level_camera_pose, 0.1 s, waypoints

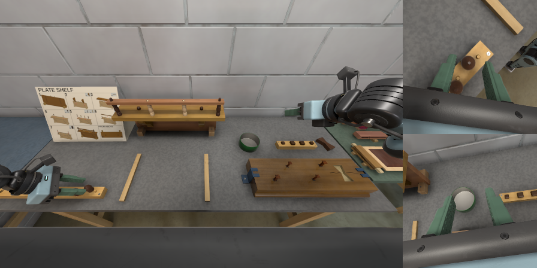R 323 284 365, -6 67 74, 100 0 8, 46. L -452 501 201, 42 86 27, 53 1 -85, 41. Base. Head 0 47. Camera 1400, 0 73 68, 100 0 0
R581571341494567574600500508046 L387625300542586527553501415041 B500500500 E500500

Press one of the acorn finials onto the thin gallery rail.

R580571341 L389631302543586527553500415041 B501500500 E498501
